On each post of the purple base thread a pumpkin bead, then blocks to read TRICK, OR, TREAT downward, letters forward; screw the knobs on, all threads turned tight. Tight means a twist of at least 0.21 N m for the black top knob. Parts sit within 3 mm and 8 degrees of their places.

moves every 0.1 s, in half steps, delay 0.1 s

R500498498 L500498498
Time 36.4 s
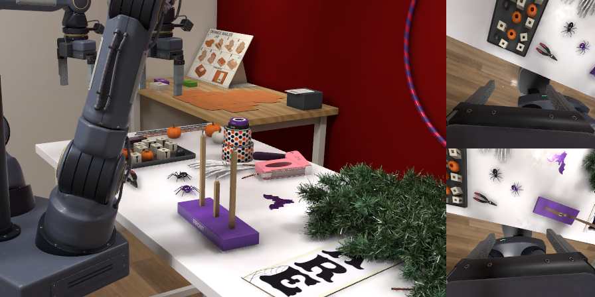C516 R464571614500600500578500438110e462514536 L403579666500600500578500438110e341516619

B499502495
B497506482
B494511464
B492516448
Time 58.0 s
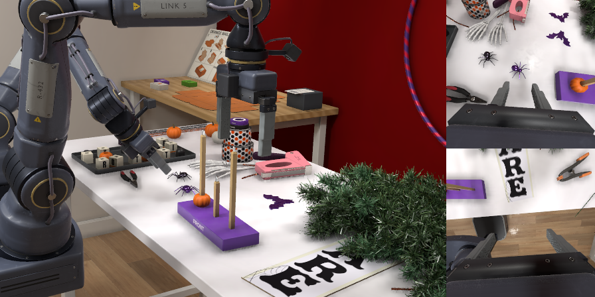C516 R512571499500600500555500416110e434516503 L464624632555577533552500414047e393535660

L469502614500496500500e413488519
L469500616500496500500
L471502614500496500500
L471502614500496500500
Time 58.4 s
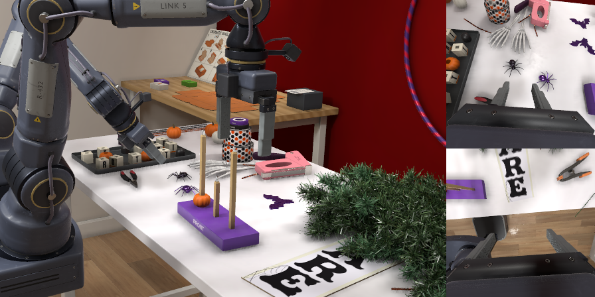C516 R512571499500600500555500416110e433516503 L459625656554577534554500416047e374532665

L471502612502496500500
L469500614502496500500
L469500614500496500500
L471500612500496500500
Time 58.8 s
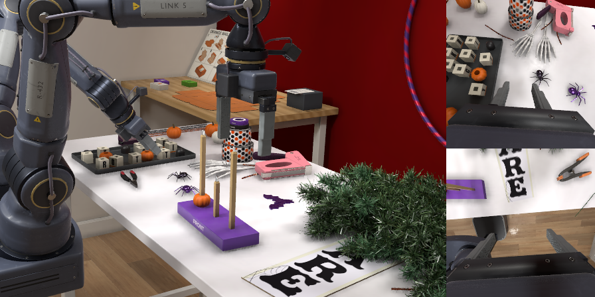C516 R512571499500600500555500416110e433516503 L453625679553577536556500417047e363530665

L471500612500496500500
L474502602
L475502588500496500500e483516517
L482500565
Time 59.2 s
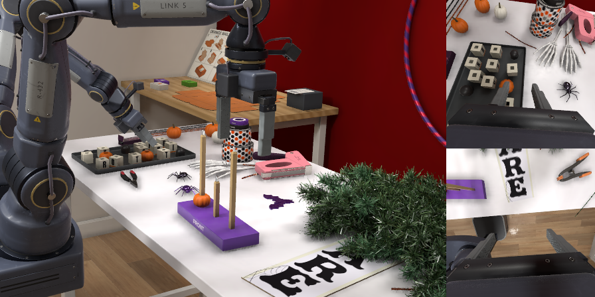C516 R512571499500600500555500416110e433516503 L447626701552577537558500418047e358531665

L487498543
L493498518
hold
hold
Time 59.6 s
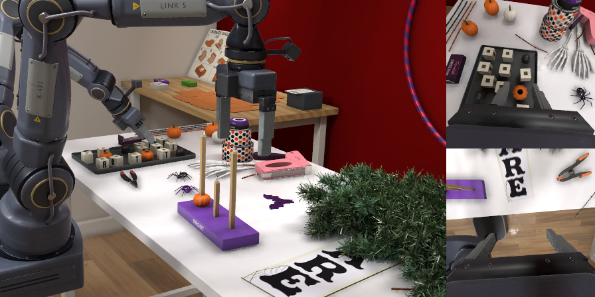C516 R512571500500600500555500416110e433516503 L445626708552577537558500419047e355534668

hold
L500498500
L500506500
L502522498
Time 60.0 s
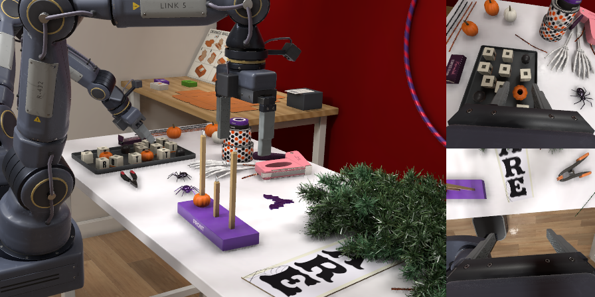C516 R512571499500600500555500416110e433516503 L445626709552577537559500419047e355534668

L500536498
L500540498
L500538498
L500534498
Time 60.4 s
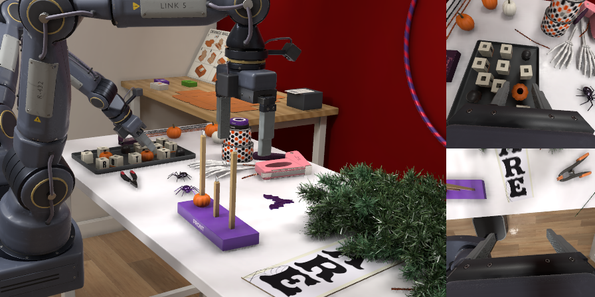C516 R512571500500600500555500416110e433516503 L446634708552577537558500419047e358537672

L498528500
L498524500502500498500
L498516500
hold
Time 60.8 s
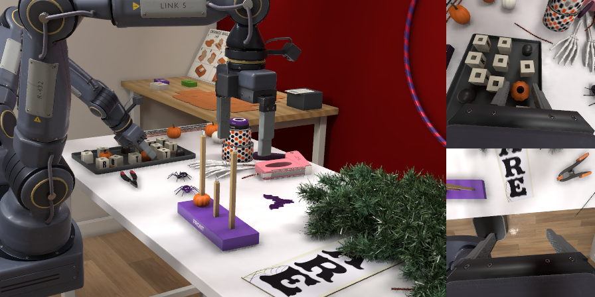C516 R512571500500600500555500416110e433516503 L446639709552576538559500419047e358542676

hold
hold
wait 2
L500500496
hold
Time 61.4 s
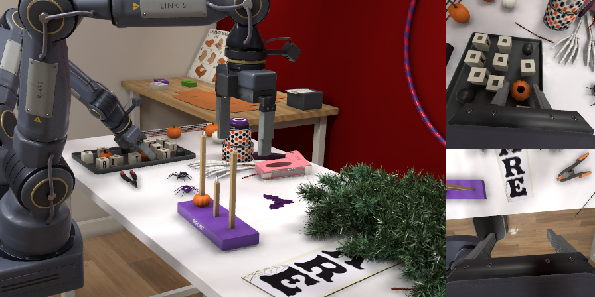C516 R512571500500600500555500416110e433516503 L446640708552576538559500419047e358542676

hold
hold
L498498500500500500497
hold
hold
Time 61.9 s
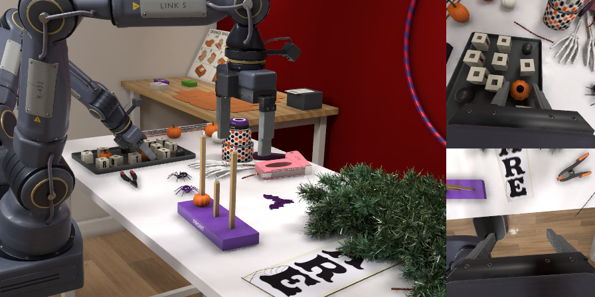C516 R512571500500600500555500416110e433516503 L446640708552576538559500419046e358542676

L500498498500500500497
L500498498500500500497
hold
L498500500500500500497
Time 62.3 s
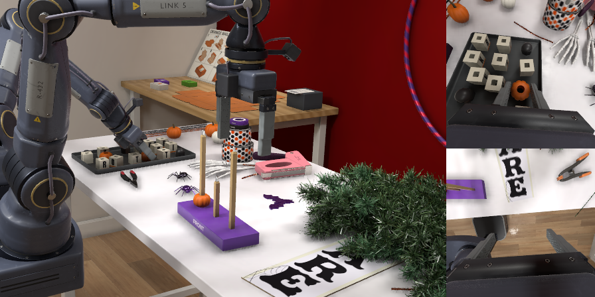C516 R512571500500600500555500416110e433516503 L446640708552576538558500419041e358542676

hold
L498500498500500500497
hold
L498488498
L498470498500500500497
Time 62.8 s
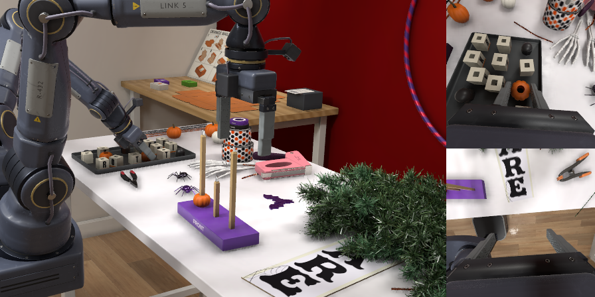C516 R512571500500600500555500416110e433516503 L446639708552577538559500419040e359541675

L500446496
L500426492
L506424470
L514436437500502500500
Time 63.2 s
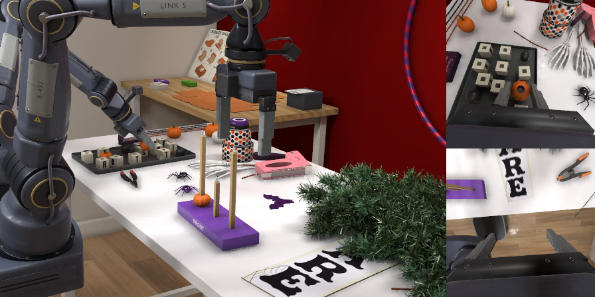C516 R512571500500600500555500416110e433516503 L446628707552576538559500419040e358534669

L520458409
L524472398500502500500
L523478392500504500500
L523480392
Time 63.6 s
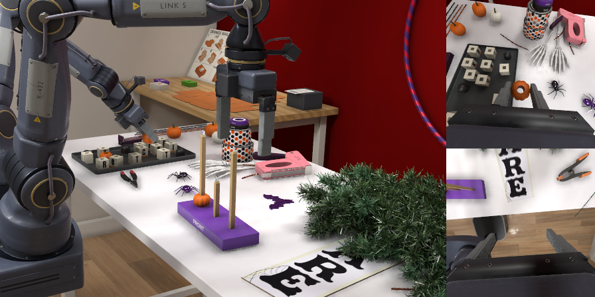C516 R512571499500600500555500416110e433516503 L451620689553576537557500418040e358527660

L523480392500504500500e515492489
L525480390
L523480392500504500500
L523480392
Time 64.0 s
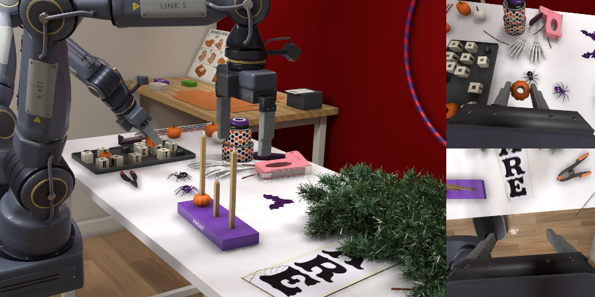C516 R512571499500600500555500416110e433516503 L456616666553576536556501417040e362525657

L523480392498504500500
L525480390
L523480392500502500500
L523480392500504500500
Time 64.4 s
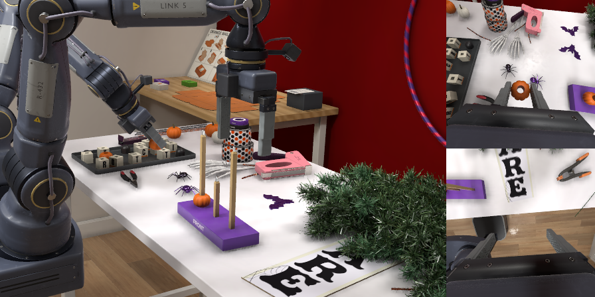C516 R512571499500600500555500416110e433516503 L461612644554577535554500416040e370524655

L523480390e569510488
L525480390500504500500e575512483
L527482392e581512473
L532484396500504500500e582512463
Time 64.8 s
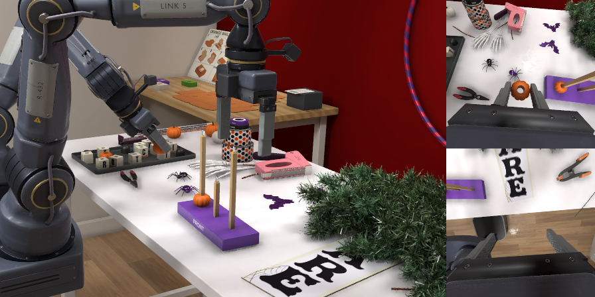C516 R512571499500600500555500416110e433516503 L467608622555577534552501414040e384526652

L536488396e584516457
L540492397500504498500e585520449
L546496399
L548496403500504500500
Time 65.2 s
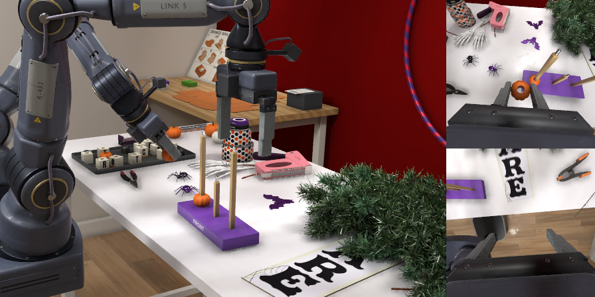C516 R512571499500600500555500416110e433516503 L475606600555577532550501413040e402529643

L554498407
L561498410498504498500
L568500434e557538446
L578498469e548540467
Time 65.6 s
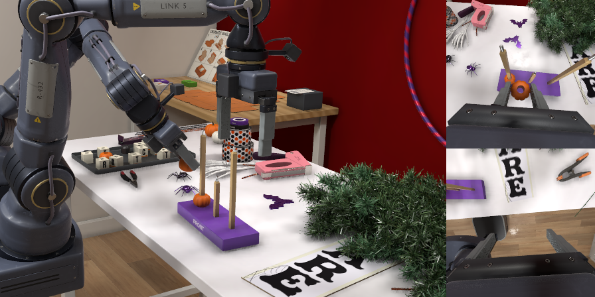C516 R512571499500600500555500416110e433516503 L487606581556577531548500412040e416534629

L576498499500502500500
L557498515
L535498516
hold
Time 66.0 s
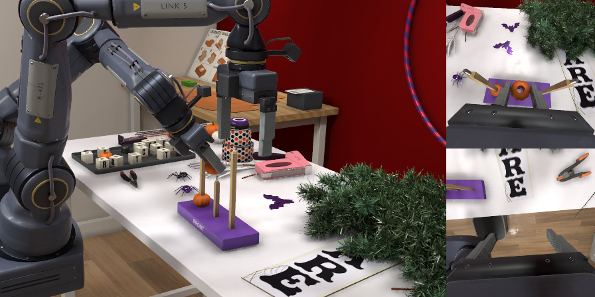C516 R512571499500600500555500416110e433516503 L501606581556577531548501412040e424541624

L500496504
L498496502500500498500
hold
L498504500
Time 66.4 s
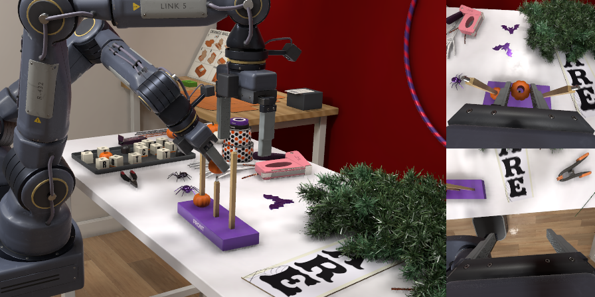C516 R512571499500600500555500416110e433516503 L502606581556577531548500412040e424541625

L496516500
L496524500
L496526502
L496530502
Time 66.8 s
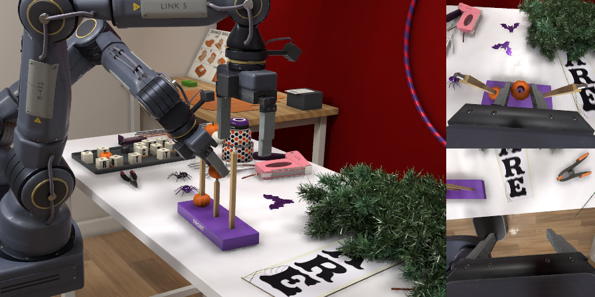C516 R512571499500600500555500416110e433516503 L502609581556577531548500412040e425542625

L496538500
L498550500e518524499
L496566500e524532499
L496576500
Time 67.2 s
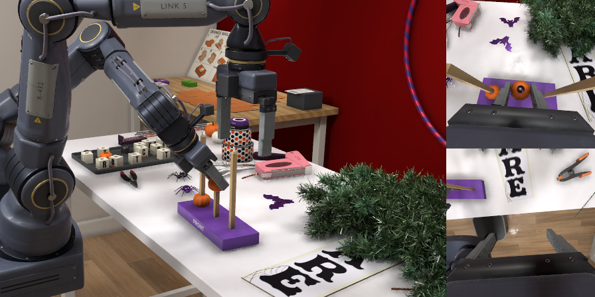C516 R512571499500600500555500416110e433516503 L502619581556577531548500412040e427545624

L496566500
L498548500
L498532500
L496518500
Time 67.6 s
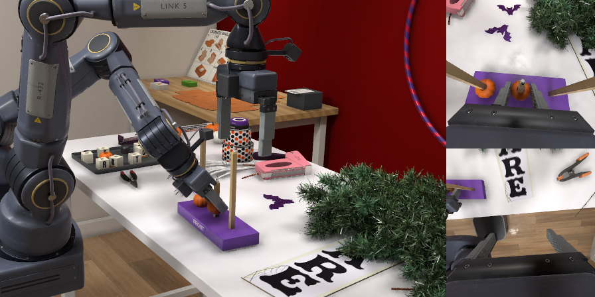C516 R512571499500600500555500416110e433516503 L502631582556577531548500412040e432551623

L496506500
hold
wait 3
L496498502
hold
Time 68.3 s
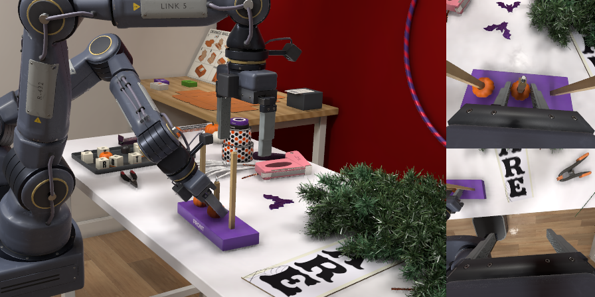C516 R512571499500600500555500416110e433516503 L502633582556577531548500412040e432552623

hold
hold
L498498500500500500507
hold
hold
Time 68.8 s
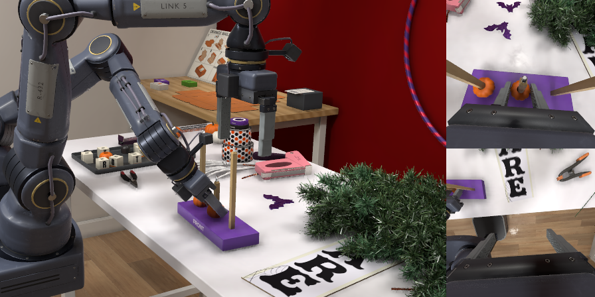C516 R512571499500600500555500416110e433516503 L502633582556577531548500412041e432552623

hold
L488496497
L471492488
L447486481500498500500
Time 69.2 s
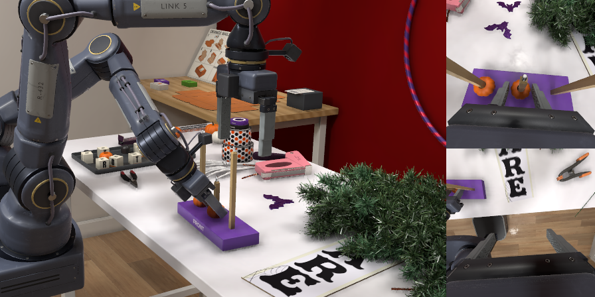C516 R512571499500600500555500416110e433516503 L501633581556577531548500412047e432552623

L423484481500496500500e484474495
L416480509500488500500e478470507
L421478553500476500500e470466528
L433478590500468500500e463464544
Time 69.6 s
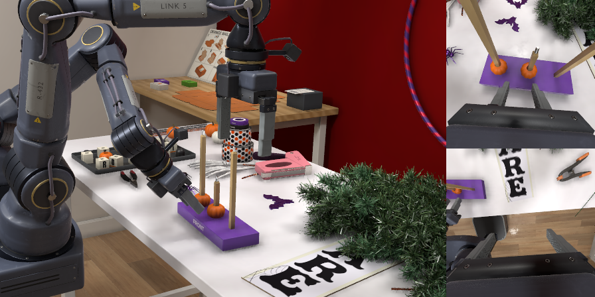C516 R512571499500600500555500416110e433516503 L486629580555577534553500415047e429546622

L438478604500466500500e457466553
L440480606500466500500e453468553
L440482606500466500500e451472551
L438486608500466500500e449474551
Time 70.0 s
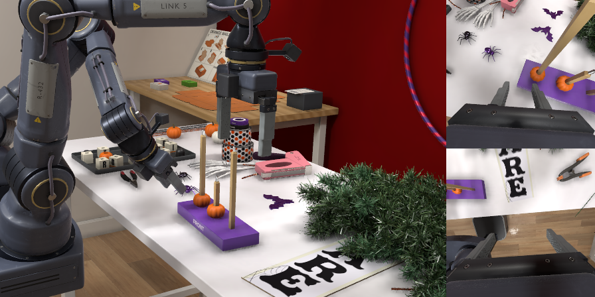C516 R512571499500600500555500416110e433516503 L474625601546577545571499429047e420539632

L436490606500466502500e449476547
L438494604502466502500e449478543
L436498606502466500500e446482541
L434502606500466500500e444484541
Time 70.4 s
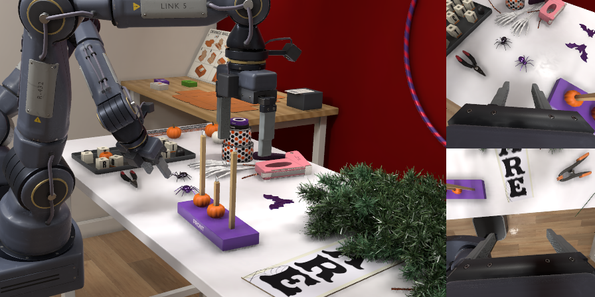C516 R512571499500600500555500416110e433516503 L460624625532576556587500450047e406533645

L436502604500466500500e442484540
L436502604500466500500e442486536
L438502602500468500500
L436500602500468500500
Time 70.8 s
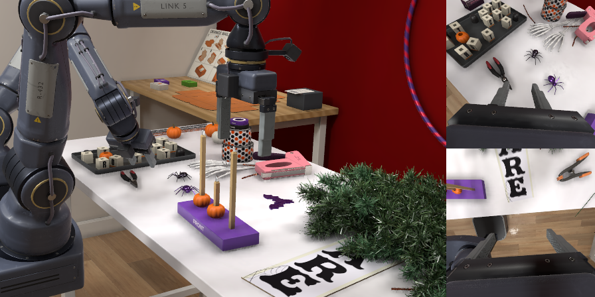C516 R512571499500600500555500416110e433516503 L448624646518577561596499472047e393529652

L436500600500468502500
L436500600500466502500
L436502600500466500500
L436502600502466500500e449498519
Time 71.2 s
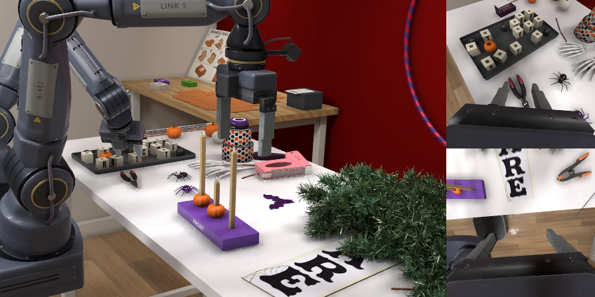C516 R512571499500600500555500416110e433516503 L437625664505577564600500492047e384527655

L438502600502468500500e455500517
L438500600502468500500e459500515
L436500598500468500500
L440502594500468500500
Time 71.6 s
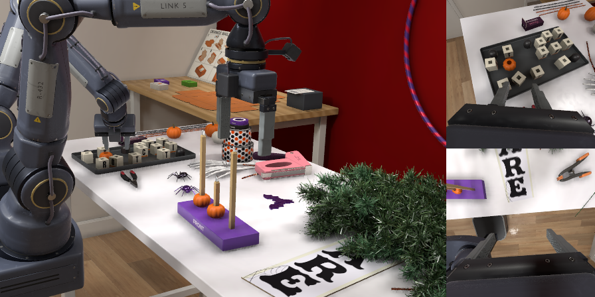C516 R512571499500600500555500416110e433516503 L424625685490577564599500515047e375527658

L445502584500472500500
L458500565502478500500
L469498546502484500500
L482498527500490500500
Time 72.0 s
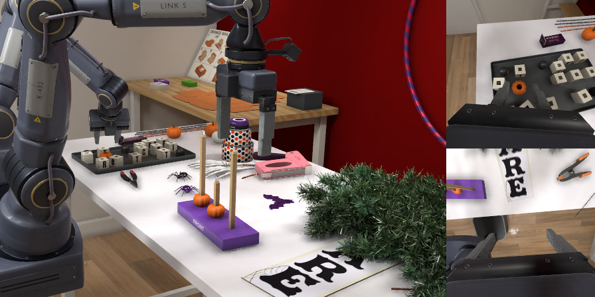C516 R512571499500600500555500416110e433516503 L413626702478576560594500534047e369528660

hold
hold
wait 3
L500500498
hold
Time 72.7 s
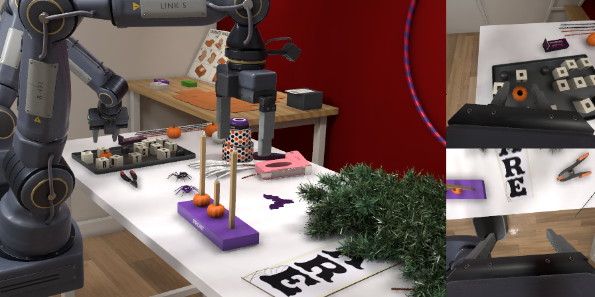C516 R512571499500600500555500416110e433516503 L413626703477577560593500536047e369528660

hold
hold
L498512500
L500528500
L500542500
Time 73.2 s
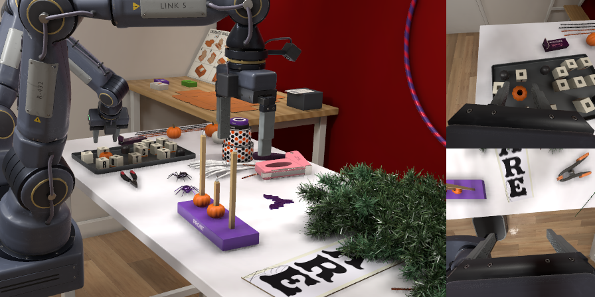C516 R512571499500600500555500416110e433516503 L413627703477577560593500536047e370528661

L500546500
L498542498
L498534498
L498526500
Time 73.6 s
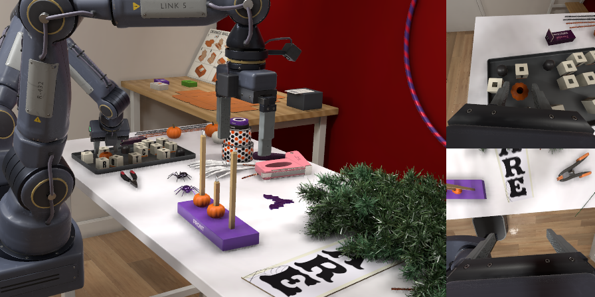C516 R512571500500600500555500416110e433516503 L413635703477577560593501536047e374532665

L498518498
L498508498
L498502498
hold
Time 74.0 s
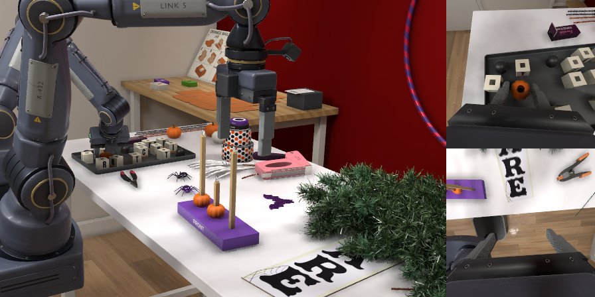C516 R512571499500600500555500416110e433516503 L413640703477577560593500536047e377534667

hold
L498498500500500500497
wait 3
L500500500500500498497
hold
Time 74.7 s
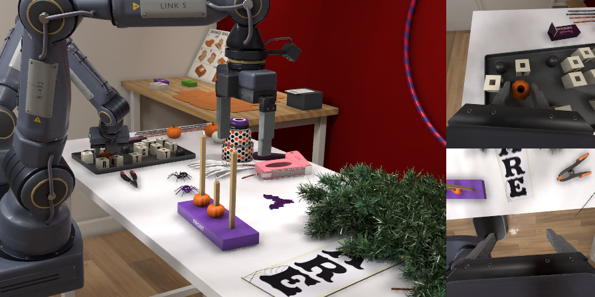C516 R512571499500600500555500416110e433516503 L413640703477577560593500536044e376534667

L498500498500500500497
hold
L498498498502500500497
hold
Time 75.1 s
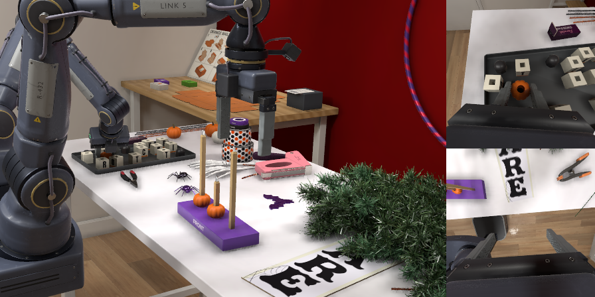C516 R512571499500600500555500416110e433516503 L413640703477577560593500536040e376534667

L498488500500500500500
L498470500500500500497e482488493
L500446498500502500500
L504424494
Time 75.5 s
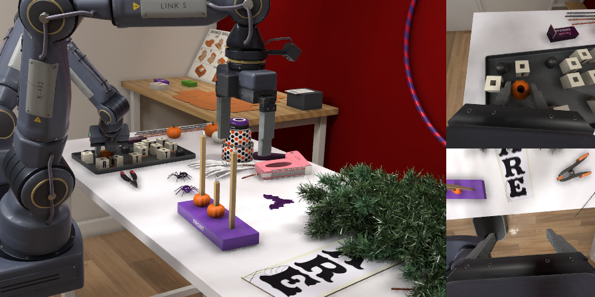C516 R512571500500600500555500416110e433516503 L413637703477576560593500536040e375533666

L517420477500510500500
L537428454500522500500
L554442433500532500500
L563452424500536500500
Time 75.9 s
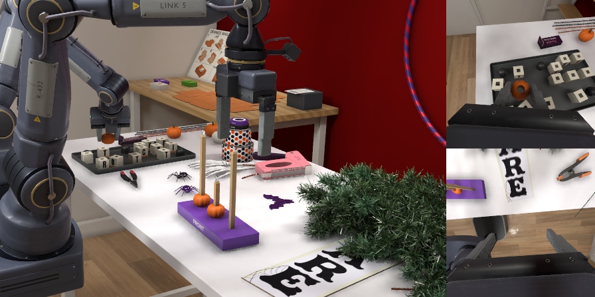C516 R512571499500600500555500416110e433516503 L418621696484577562597500526040e368525657

L567456420500538500500
L565460420500538500500
L565460418500540500500
L565462416500540500500e507496490
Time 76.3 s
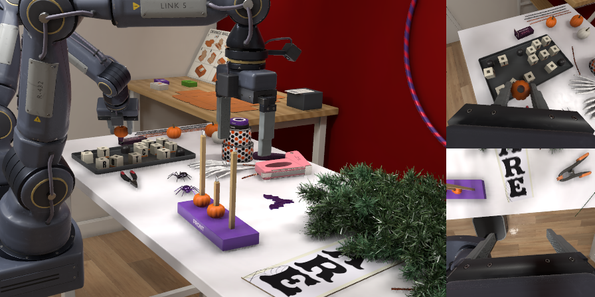C516 R512571499500600500555500416110e433516503 L431613682499576565600500502040e368522653

L567460416500538500500
L567460416500538500500
L567460416500540500500
L565460418498540500500
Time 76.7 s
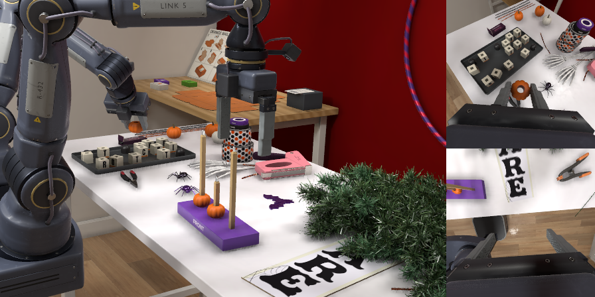C516 R512571499500600500555500416110e433516503 L445605665516576563597500475040e371521650

L565460418498538498500
L565460416500538498500
L563460416500538500500e532506498
L565460414500540500500e536508500
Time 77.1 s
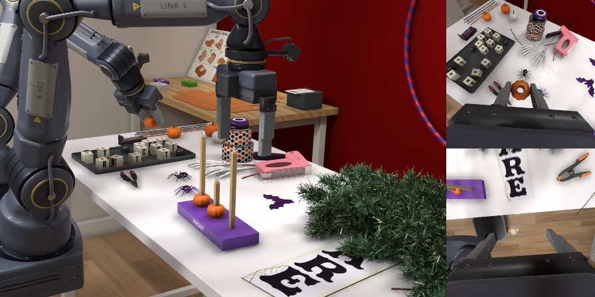C516 R512571499500600500555500416110e433516503 L458597648533576556586500450040e375521648

L565460414500540500500e538508498
L565458412500540498500e542508493
L561460414500538498500e544510493
L563462412500536498500
